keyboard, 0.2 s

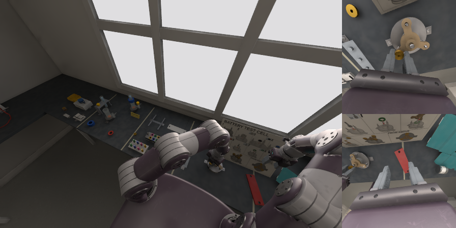R 554 687 234, -1 100 -1, 94 0 -33, 50. L 276 837 295, -1 100 0, 61 0 -79, 24. Base. Camera 913, 0 75 66, 100 0 0

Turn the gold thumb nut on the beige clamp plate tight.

L> x10
